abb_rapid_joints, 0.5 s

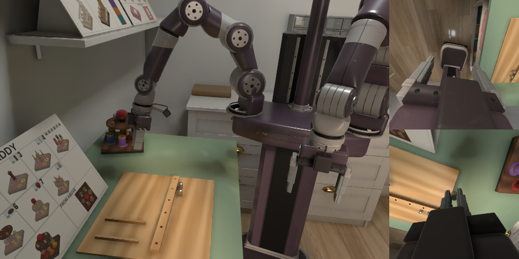R joints 62 20 31 104 13 16 -28, 255 -523 908, 13 -12 -98, -72 -70 -1, 16. L joints -21 15 26 98 0 41 21, 410 55 982, 0 0 -100, 0 -100 0, 94. Torso joints 713. Base. Camera 1037 -24 1377, -86 -31 -41, -36 93 4
T_ROB_R: MoveAbsJ [61.8,20.2,30.8,103.7,12.8,15.7,-27.9], vmax, fine, tool0;
T_ROB_R: g_MoveTo 16.2;
T_ROB_L: MoveAbsJ [-20.8,14.6,26.3,98.0,0.1,41.2,20.7], vmax, fine, tool0;
T_ROB_L: g_MoveTo 94.0;
Set_torso [713.2];
Set_base [0.0,0.0,0.0];

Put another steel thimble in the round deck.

T_ROB_R: MoveAbsJ [77.0,24.5,30.5,89.6,22.6,26.7,-63.2], vmax, fine, tool0;
T_ROB_R: g_MoveTo 0.2;
T_ROB_L: MoveAbsJ [-20.7,14.6,26.3,98.1,0.0,41.1,20.7], vmax, fine, tool0;
